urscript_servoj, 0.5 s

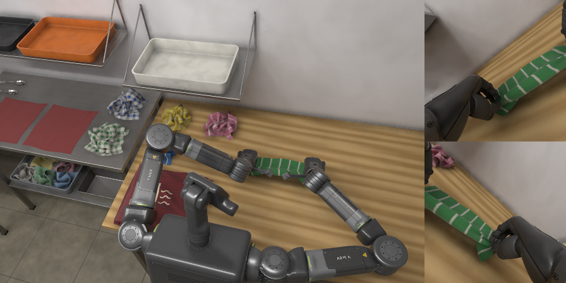R joints 101 74 -84 124 55 -61 54, 536 -287 55, 18 1 -98, 98 9 18, 0, tips 16 48 121, 22 55 125, 3 55 125, -12 51 121, -28 53 109. L joints 128 5 -111 106 60 -77 110, 527 -64 54, 18 0 -98, -98 -2 -18, 0, tips 17 -43 122, 22 -57 125, 4 -58 124, -12 -54 122, -27 -56 110. Torso joints 133. Base. Camera -302 -254 1293, 58 24 -78, 27 -96 -10
servoj([1.7683, 1.2856, -1.4695, 2.1656, 0.9513, -1.0714, 0.9398]) # right
rq_move(255) # right
set_thumb([0.016, 0.048, 0.121]) # right
set_index([0.022, 0.055, 0.125]) # right
set_middle([0.003, 0.055, 0.125]) # right
set_ring([-0.012, 0.051, 0.121]) # right
set_little([-0.028, 0.053, 0.109]) # right
servoj([2.2309, 0.0835, -1.9362, 1.8514, 1.0529, -1.3437, 1.9242]) # left
rq_move(255) # left
set_thumb([0.017, -0.043, 0.122]) # left
set_index([0.022, -0.057, 0.125]) # left
set_middle([0.004, -0.058, 0.124]) # left
set_ring([-0.012, -0.054, 0.122]) # left
set_little([-0.027, -0.056, 0.110]) # left
set_torso([0.133])
set_base([0.000, 0.000, 0.0000])

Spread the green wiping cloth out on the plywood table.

servoj([1.6690, 1.3932, -1.5040, 2.3028, 0.7655, -0.9761, 1.0512]) # right
set_thumb([0.017, 0.058, 0.116]) # right
set_index([0.021, 0.046, 0.121]) # right
set_middle([0.004, 0.051, 0.123]) # right
servoj([2.2006, 0.0376, -1.9859, 1.9715, 0.9399, -1.4160, 2.0945]) # left
set_thumb([0.017, -0.055, 0.116]) # left
set_index([0.020, -0.047, 0.121]) # left
set_middle([0.004, -0.054, 0.123]) # left
set_base([0.000, 0.000, -0.0002])
